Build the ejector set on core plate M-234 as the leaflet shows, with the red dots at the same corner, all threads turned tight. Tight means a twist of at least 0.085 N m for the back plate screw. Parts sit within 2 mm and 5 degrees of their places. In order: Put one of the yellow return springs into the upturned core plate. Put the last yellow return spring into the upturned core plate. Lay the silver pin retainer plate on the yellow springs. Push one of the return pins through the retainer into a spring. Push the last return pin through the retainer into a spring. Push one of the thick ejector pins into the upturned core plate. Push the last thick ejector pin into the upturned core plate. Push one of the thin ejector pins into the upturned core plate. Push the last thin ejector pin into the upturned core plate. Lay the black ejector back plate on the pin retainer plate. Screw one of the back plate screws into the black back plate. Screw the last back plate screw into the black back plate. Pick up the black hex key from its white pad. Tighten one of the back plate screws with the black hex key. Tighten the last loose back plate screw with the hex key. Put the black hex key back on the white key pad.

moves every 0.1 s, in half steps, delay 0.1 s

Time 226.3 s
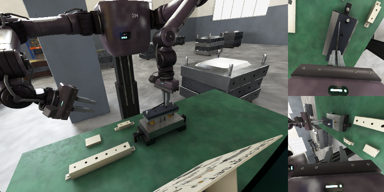C527 R446563363563557553457582463021e374490391 L520582390500600500439500579004e562467433

L503508506502546500500
L503508506500538500500
L503508506500526500500e497510496
L503508506500520500500e501518496
L503508506500518500500e501514496
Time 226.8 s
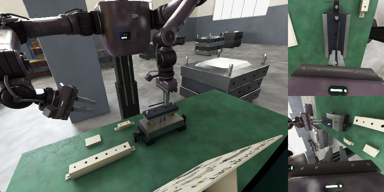C527 R445563363563557553457582463021e374490391 L519582390500600500466500594004e561466433

L503508506500518500500e497510494
L503508506500522500500
L503508506500534500500
L503508506502546500500e491504494
L503508504502552498500e497512494
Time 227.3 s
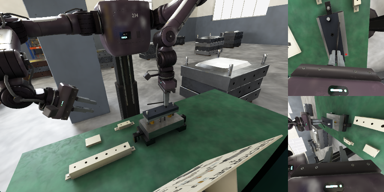C527 R446563363563557553457582463021e374490391 L519582390499600500489500599004e562466433

L503508504500552498500
L503508504500540500500
L503508504500526500500
L503508504500520500500
L503508504500520500500
